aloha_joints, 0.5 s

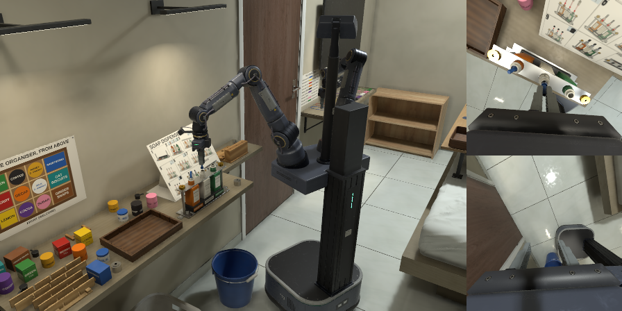R joints 34 15 8 95 -22 63 70, 402 -440 196, 0 0 -100, -100 -4 0, 55. L joints 18 18 -75 89 19 67 -50, 144 627 213, 0 0 -100, 68 -73 0, 6. Torso joints 580. Base. Camera -1305 1410 982, 76 -50 -41, -56 -83 -2
[0.319, 0.315, -1.301, 1.548, 0.326, 1.165, -0.880, 0.06, 0.589, 0.264, 0.143, 1.649, -0.389, 1.102, 1.229, 0.50, 0.580, 0.000, 0.000, 0.000]

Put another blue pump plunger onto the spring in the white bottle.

[0.311, 0.311, -1.304, 1.552, 0.321, 1.163, -0.876, 0.00, 0.589, 0.264, 0.143, 1.649, -0.390, 1.102, 1.229, 0.50, 0.580, 0.000, 0.000, 0.000]
